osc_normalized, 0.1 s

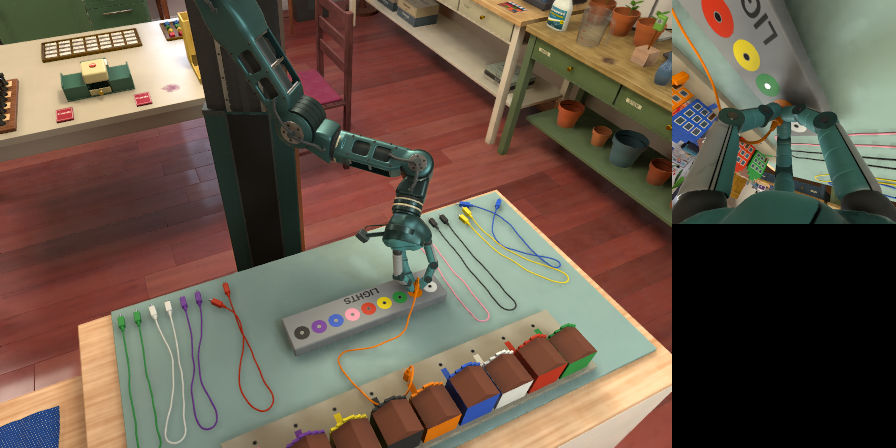R 368 404 905, 39 19 -90, -77 61 -20, 3, tips 0 -12 151, 3 2 150, -12 7 151. Base. Camera 1017 252 1708, -72 -1 -70, -2 100 0

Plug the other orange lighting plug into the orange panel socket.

[-0.003, 0.003, -0.003, -0.018, -0.036, 0.000, 0.90, 0.000, 0.000, 0.000, 0.000, 0.000, 0.000, 0.000, 0.000, 0.000, 0.000, 0.000, 0.000]
